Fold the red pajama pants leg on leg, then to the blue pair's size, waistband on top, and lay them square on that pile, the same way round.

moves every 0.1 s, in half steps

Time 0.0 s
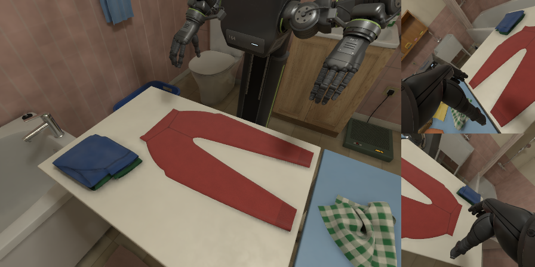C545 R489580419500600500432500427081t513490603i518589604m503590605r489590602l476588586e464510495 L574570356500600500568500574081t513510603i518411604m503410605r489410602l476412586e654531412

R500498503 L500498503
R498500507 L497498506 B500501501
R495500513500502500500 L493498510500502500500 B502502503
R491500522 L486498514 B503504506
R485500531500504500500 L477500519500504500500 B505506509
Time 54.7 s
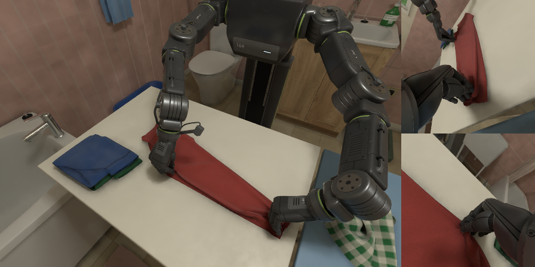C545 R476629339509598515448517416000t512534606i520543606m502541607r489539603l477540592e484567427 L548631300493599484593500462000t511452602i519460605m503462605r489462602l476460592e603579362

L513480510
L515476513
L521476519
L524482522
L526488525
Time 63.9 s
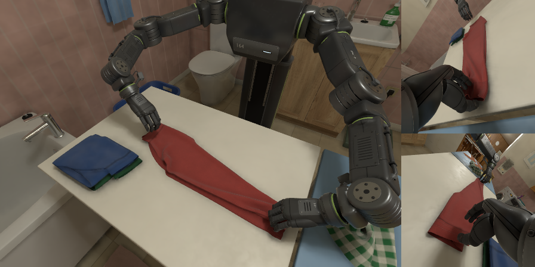C545 R456621381506600495577492437034t513516604i518562605m504563605r489563603l477565591e446573469 L552630301491600501597509477034t512484604i518437605m503438605r490437602l477436592e601579362

R501498501
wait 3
L501500504
L501502504
L500506506
L500506506
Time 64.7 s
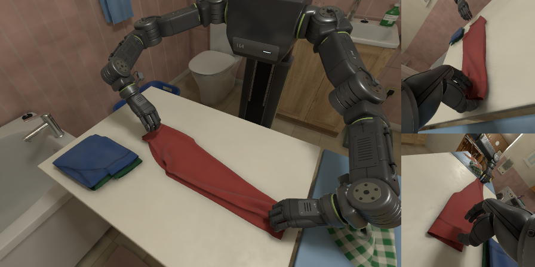C545 R456621381506600495577492437034t513516604i518562605m504563605r489563603l477565591e446573469 L552631301491600501597509477034t512484604i518437605m503438605r490437602l477436592e601579362

L500506506
L501506504
L501506504
Li499500500
L501504504
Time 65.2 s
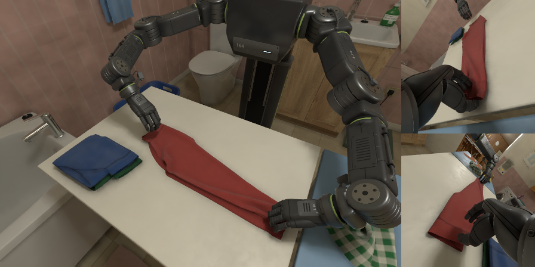C545 R456621382506600495577492437034t513516604i518562605m504563605r489563603l477565591e446573469 L552632301491600501597509477034t512484604i518437605m503438605r490437602l477436592e600579362

hold
Lt501500501
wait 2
Lt501501500
L500506506t500494500i500504500m500504500r500504500l500504500
L497504506
L496504507t500495500i500504500m500504500r500504500l500504500
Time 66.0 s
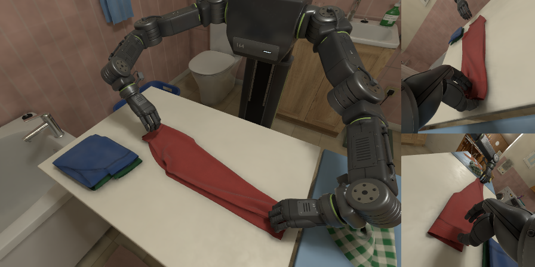C545 R456621382506600495577492437034t513516604i518562605m504563605r489563603l477565591e446573469 L551632301492600501597508477029t512482605i517440605m503441605r490440602l477439592e600579362

L494504506t500493499i500505500m500504500r500504500l500505500
L494504506t501493499m500504500r500504500l500505500
L493504507i500505500m500504500r500504500l500505500
Li500505500m500504500r500504500l500506500
L494502506t500497500i500505500m500504500r500504500l500506500
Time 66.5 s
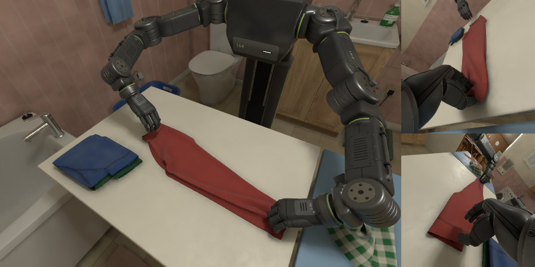C545 R456621382506600495577492437034t513516604i518562605m504563605r489563603l477565591e446573469 L550632302491600501597509477017t513475604i517446605m504447605r490446602l476446592e600579362

L494504506t500497500i500505500m500504500r500504500l500506500
L494504506i500505500m500504500r500504500l500506500
L496504507t500496500i500505500m500504500r500504500l500506500
L497504506t500496500i500505500m500504501r500504500l501506500
L497506506t500496500i500505500m500504501r500504500l501506500
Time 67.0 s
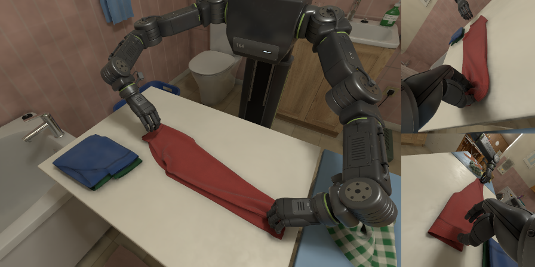C545 R456621382506600495577492437034t513516604i518562605m504563605r489563603l477565591e446573469 L548632302491600501597509477008t513472605i517452606m504452605r490452602l477456592e599579362

Lt500495500i500506500m500504500r500505500l501506500
Lt500494500i500506500m500505500r500505500
L503504503t500493500i500507499m500505500r500505500
Lt500492499i500507498m500505500r500505500
L504506504t501496499i500504499m500506500r500505500
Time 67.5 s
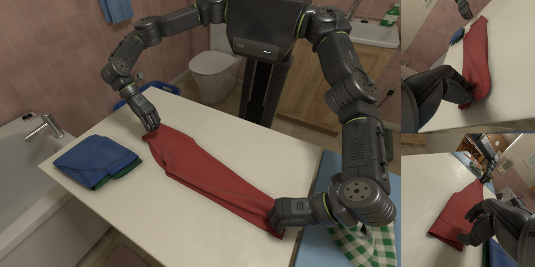C545 R456621382506600495577492437034t513516604i518562605m504563605r489563603l477565591e446573469 L548631302491600501597509477002t512471606i518456606m503457606r490459602l477461592e599579362

Lt501489497i500506498m500502499
L504506504t502482494i499510496m500504497
Lt502475491i498513495m501505496
Lt502475491
hold
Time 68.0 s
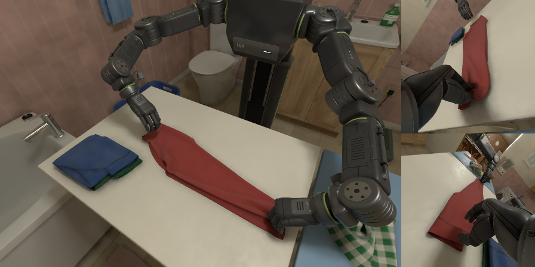C545 R456621382506600495577492437034t513516604i518562605m504563605r489563603l477565591e446573469 L548632302491600501597509477000t511469606i514456606m504457605r490462602l477461592e599579362

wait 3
L501496507
L501486510501500499500
L498472513
L495460515502500496500
L493454518500500494500e524480493
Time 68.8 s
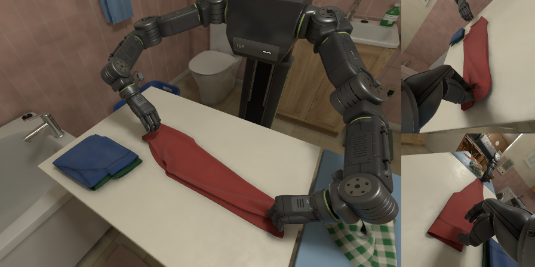C545 R456621381506600495577492437034t513516604i518562605m504563605r489563603l477565591e446573469 L548629303492600502597508477000t511469606i514456606m504457606r490462602l477461592e603579362

L490454518499500493500e519476493
L490460518499500493500e516474493
L488468517e509476495
L493478513e502484496
hold
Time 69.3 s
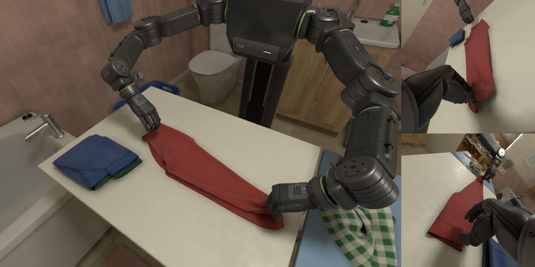C545 R456621381506600495577492437034t513516604i518562605m504563605r489563603l477565591e446573469 L546621306496600501597504477000t511469606i514456606m504457606r490462602l477461592e607575361

L500494506
hold
hold
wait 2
L500496503500500497500
L493488507
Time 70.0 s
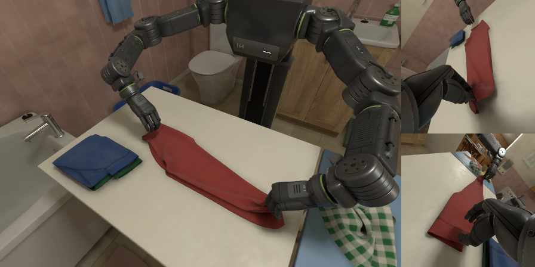C545 R456621381506600495577492437034t513516604i518562605m504563605r489563603l477565591e446573469 L546621306496600501597504477000t511469606i514456606m504457606r490462602l477461592e608574361

L486476511497500494500
L477464516497502491500
L471456522497502491500e490468496
L464454526496500490500
L457456530497500489500
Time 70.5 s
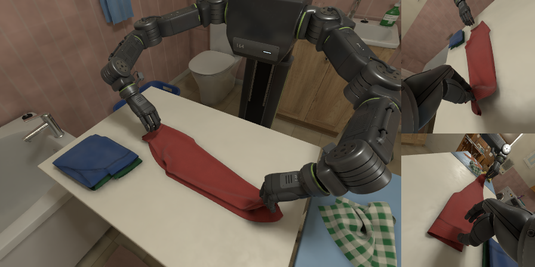C545 R456621381506600495577492437034t513516604i518562605m504563605r489563603l477565591e446574469 L542616308501600500597499476000t511469606i514456606m504457606r490462602l477461592e607570360

L448458536496500487500e475460497
L443462541497500486500
L434466547496500484500
L427470551496500484500e448464500
L422478555495500483500e438464502
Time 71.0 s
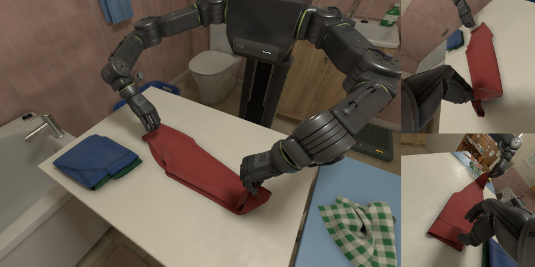C545 R456621381506600495577492437034t513516604i518562605m504563605r489563603l477565591e446574469 L530608316512599497596488476000t511469606i514456606m504457606r490462602l477461592e601563359

Re502498493 L420488555496500482500e429468507
L418502556495500480500
L420514555495500480500
L422526555495500480500
L427532551496500482500
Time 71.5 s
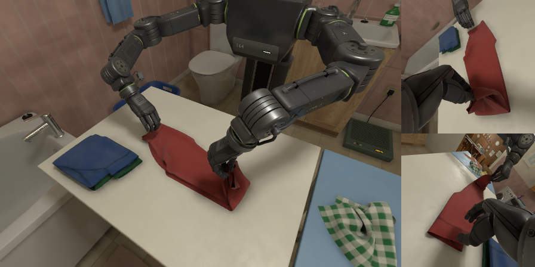C545 R456621381506600495577492437034t513516604i518562605m504563605r489563603l477565591e446573469 L516608325524597495594476477000t511469606i514457606m504457606r490462602l477461592e587559361

L432540548495500483500
L441544543495500483500
L448550539495500486500
L454554533496500487500
L463554527497500489500
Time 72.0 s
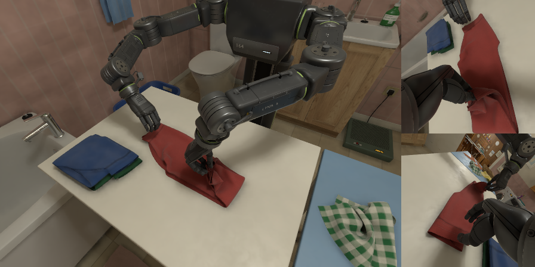C545 R456621381506600495577492437034t513516604i518562605m504563605r489563603l477565591e446573469 L502617334536593492590463478000t511469606i514457606m504457605r490462602l477461592e571562367

L470552523496502490500
L478546518497502491500
L486540514497500494500
L493526510
L497514506
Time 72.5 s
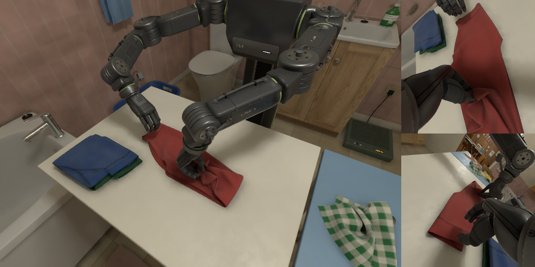C545 R455621382506600495577492437034t513516604i518562605m504563605r489563603l477565591e446573469 L497626337542590491588457478000t512469606i514457606m504457605r490462602l477461592e562567373

hold
hold
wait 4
L506498500
hold
hold
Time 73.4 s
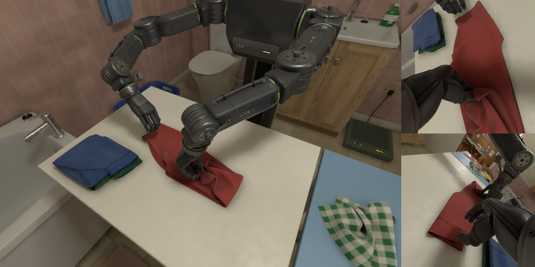C545 R456621382506600495577492437034t513516604i518562605m504563605r489563603l477565591e446573469 L497627337542590490588457478000t512469606i514457606m504457605r490462602l477461592e561568373

hold
L503500506l500499500
L500502506499500501500t502485494i503507497m499500498r499494501l499496500
L497502508t501501498i503495500m499490500r499488501l498487501
L493500507500500506500t501512499i502489499m500484500r499481501l499479500
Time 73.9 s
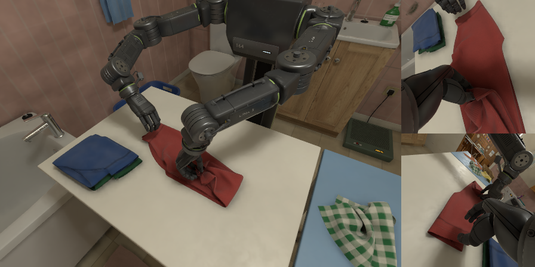C545 R456621382506600495577492437034t513516604i518562605m504563605r489563603l477565591e446573469 L496628338541591490588458479003t512468605i517454606m503452605r489454603l476453593e561568373

L490498510501500510500t500515499i501482500m500485500r500483500l500483500
L489498508503500514500t500514500i501484499m500489500r501489499l501489499
L489496508504500518500t500506500i501492500m500495500r501494499l501495499
L487496507505500523500i500499500m500499500e521502488
L486494508507500524500
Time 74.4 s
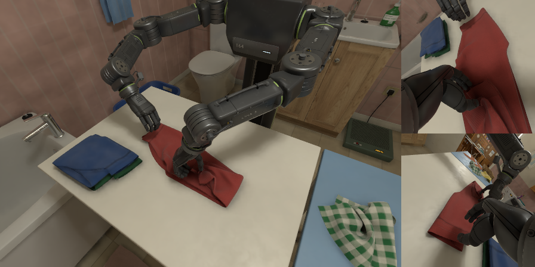C545 R456621382507600495577492437034t513516604i518562605m504563605r489563603l477565591e446573469 L493628339531595492592468478031t513483604i518439605m503439605r489439602l477438592e564569371

L484492510507500524500l500499500
L481490510507500524500
L481486510505500526500
L483480508505500526500
L487474507505500526500
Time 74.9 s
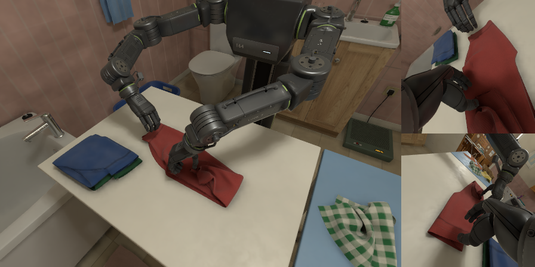C545 R456621382507600495577492437034t513516604i518562605m504563605r489563603l477565591e446573469 L488626340516599495596483477031t513483604i518439606m503439605r489439602l477437592e568569369

L494466506507500524500
L501462501507500521500
L516460496505500517500
L523462495504500516500
L523472495
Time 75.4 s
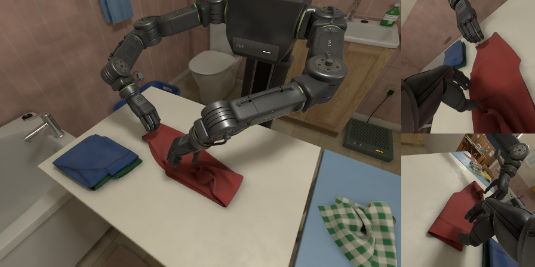C545 R456621382507600495577492437034t513516604i518562605m504563605r489563603l477565591e446573469 L488619340503600499597497476031t513483604i518439606m503439605r489439602l477437592e576569365

hold
hold
hold
L501498501
hold
L503498500500498500500
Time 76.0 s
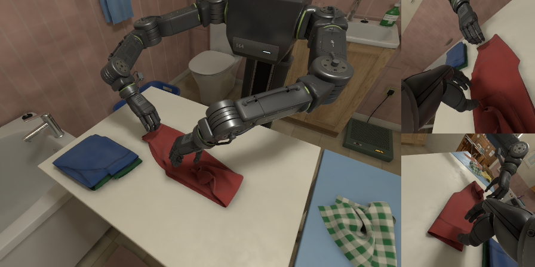C545 R456621381506600495577492437034t513516604i518562605m504563605r489563603l477565591e446573469 L490617340500600500597500476031t513483604i518439606m503439605r489439602l477437592e579569364

L504498496500494497500
L507498490499488496500
L507498485500482494500
L510500482500478494500
L510502479500474492500
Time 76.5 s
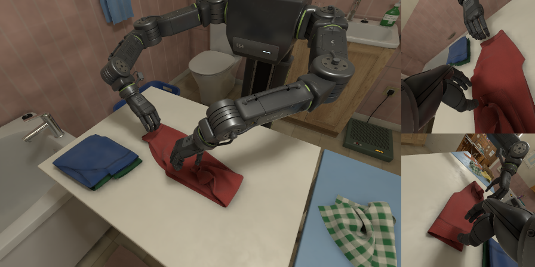C545 R456621381506600495577492437034t513516604i518562605m504563605r489563603l477565591e446573469 L490617337503600500599497485031t513483604i518439606m503439605r489439602l477437592e579568364

L513502479500472492500e493486498
L512502478499470490500e493484501
L513504479500470489500e491484503
L512506480500468489500
L513506482500468489500
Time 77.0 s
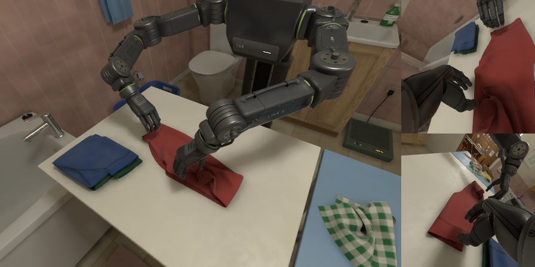C545 R456621381506600495577492437034t513516604i518562605m504563605r489563603l477565591e446573469 L493618333510599502599489507031t513483604i518439606m503439605r489439602l477437592e578565364

L513508485499466490500
L513512488500468489500
L512516489500470489500
L511522492502472490500
L510526493502474490500
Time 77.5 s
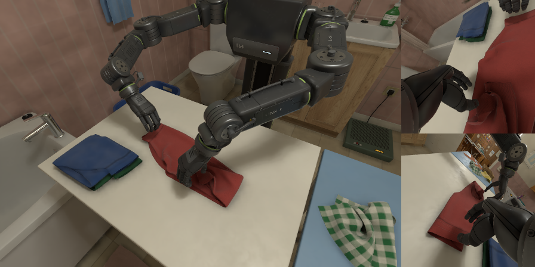C545 R456621381506600495577492437034t513516604i518562605m504563605r489563603l477565591e446573469 L495621330517598505595483526031t513483604i518439606m503439605r489439602l477437592e577564364

L510534496502480493500
L506538500
L504536502
hold
hold
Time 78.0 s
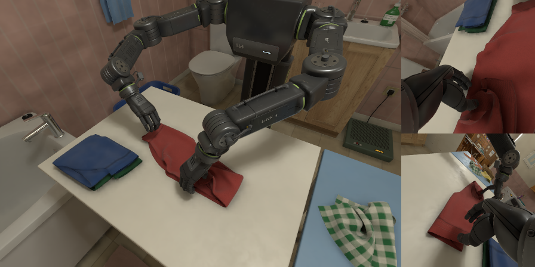C545 R456621381506600495577492437034t513516604i518562605m504563605r489563603l477565591e446573469 L496628329519598507592479534031t513483604i518439606m503439605r489439602l477437592e575567365

L503502503
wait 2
L506500503t500497500i500503500m500502500r500503500l500503500
L508502503t500495500i500506500m500505500r500505500l500505500
L508502503t500495500r500505500l500505500
L508502503t500495500i500506500m500505500r500505500l500505500
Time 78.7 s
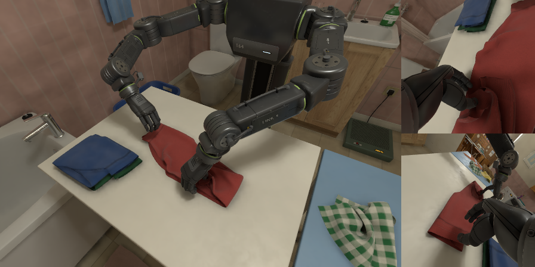C545 R456621381506600495577492437034t513516604i518562605m504563605r489563603l477565591e446573469 L496629330519598507592479534023t513479604i518444606m503443605r489443602l476441592e576567365

L507500504t500496500i500506500m500505500r500505500l500505500
L510500504t500496500i500506500m500505500r500505500l500505500
Lt500496500i500506500m500505500r500505500l501505500
L508500503t500496500i500506500m500505500r500505500l501505500
L508500503t500495500i500506500m500505500r500505500l500505500
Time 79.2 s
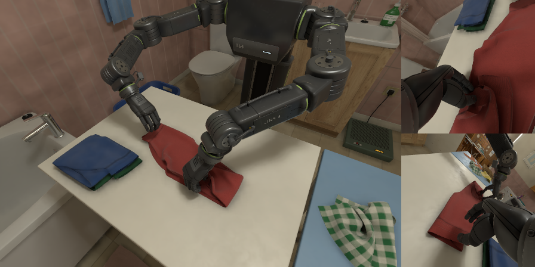C545 R456621381506600495577492437034t513516604i518562605m504563605r489563603l477565591e446573469 L497629330519598507592479534011t513474605i518452606m503449605r489450602l477448592e578567364

L508500503t500495500i500507499m500505500r500505500l500505500
L510500504t500495500i500507499m500505500r500505500l500505500
Lt500495500i500506498m500505500r500505500l500505500
L507498504t500495500m500505500r500505500l500505500
Lt500494500m500506500r500506500l500505500
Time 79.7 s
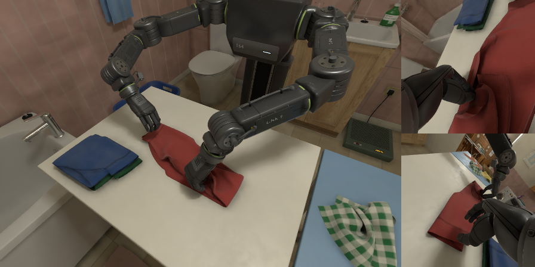C545 R456621381506600495577492437034t513516604i518562605m504563605r489563603l477565591e446573469 L499629330519598507592480534000t512469605i518461604m503457606r489458602l476456592e579567364

Lt500492499
Lt501491499
Lt501490497i499503499m500502499
Lt502485495i499506498m500503498
Lt503480493i499509496m501505497
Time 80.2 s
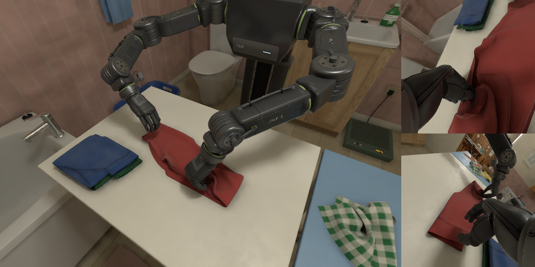C545 R456621381506600495577492437034t513516604i518562605m504563605r489563603l477565591e446573469 L499629331519598507592479534000t511465605i518460605m503461606r489462602l477460592e580567364

hold
hold
Li495507497
hold
hold
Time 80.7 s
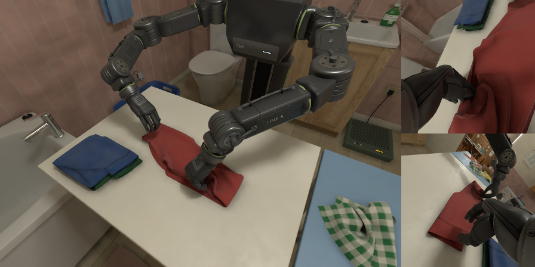C545 R456621381506600495577492437034t513516604i518562605m504563605r489563603l477565591e446573469 L499629330519598507592479534000t511460604i518460605m504460606r489462602l477460592e580567364

Li499509496
hold
L501498501
L494492503499506499500
L487486504499514499500
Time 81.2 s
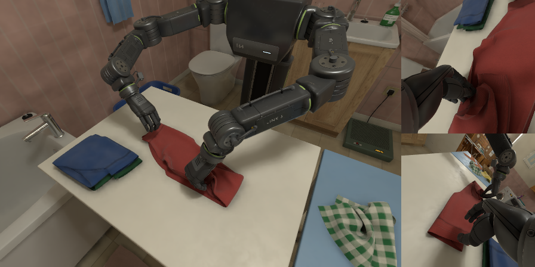C545 R456621381506600495577492437034t513516604i518562605m504563605r489563603l477565591e446573469 L499629330519598507592479533000t512459604i519461605m504460606r489462602l477460592e579567364

L480482505499522499500
L474484508500528500500
L471488511500534500500
L471494514500536500500
L473498515500536500500
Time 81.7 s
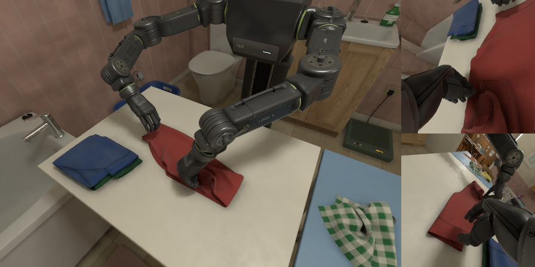C545 R456621381506600495577492437034t513516604i518562605m504563605r489563603l477565591e446573469 L494627331521598503596479515000t512459604i520461605m504460606r489462602l477460592e572568367

L476502518500534500500t501504500i498497501m500499499r500496500l500497500
L481506518500532500500
L486508517499526501500r500496500l500497500
Lt501502500m499500499
L497504508499508501500t501500500i500501500
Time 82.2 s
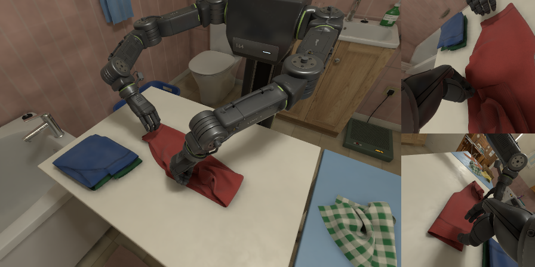C545 R456621382506600495577492437034t513516604i518562605m504563605r489563603l477565591e446573469 L489628334521598499598479497000t511462604i518458605m504458606r489458602l477457592e565570371

L501500504t501499500
hold
Lt501500499
Li501500500
hold
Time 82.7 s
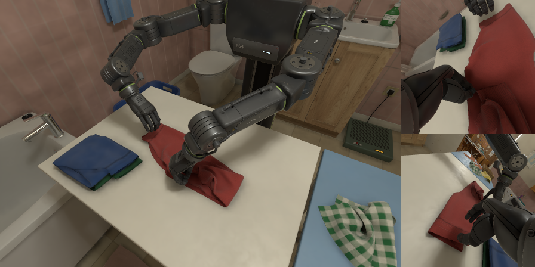C545 R456621382506600495577492437034t513516604i518562605m504563605r489563603l477565591e446573469 L489628334521598498598479494000t511461603i519459605m503458605r489458602l477456592e564570371

Lt501499499
L504494502501502501500t500502501i500498501m500498501r500498500l500498500
L503486500501504504500t500512502i501490502m499490502r500492500l499492501
L504478499501506507500t500521501i501481501m498482501r500483500l499486501
L506474497501506510500t500522500i501480501m500484500l500486500
L507472496503508511500t500515500i500485500m501488499r500491500l501490499
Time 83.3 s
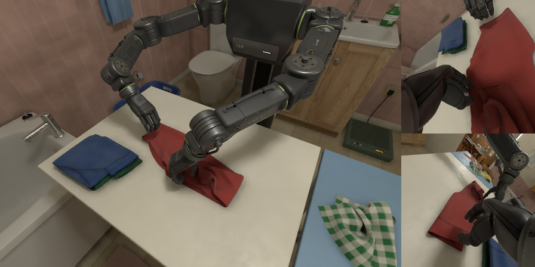C545 R455621382507600495577492437034t513516604i518562605m504563605r489563603l477565591e446573469 L489626334518598498598482492021t511477604i520444607m501443606r489444602l476444593e565570371

L507472496503510514500t501507500i499493498r500494500l501493499
L510474496503512514500l501495499e516492490
L513478496500514514500i499500499
L516482496500516514500t501499501i499500500l500498500
L521484493498518513500
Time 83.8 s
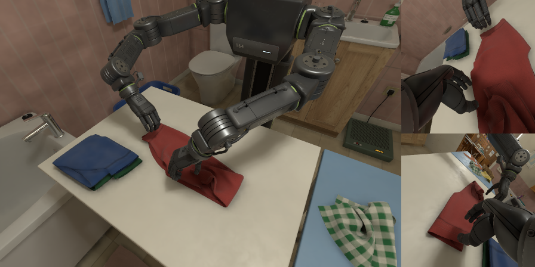C545 R456621382507600495577492437034t513516604i518562605m504563605r489563603l477565591e446573469 L490622332510600498598490484035t512484604i519437606m503438606r489438602l477437591e570568368

L527486494500520511500i499501500m501501500
L531488492500520511500
L534490492500520511500
L537492492498520513500
L537496492498520513500
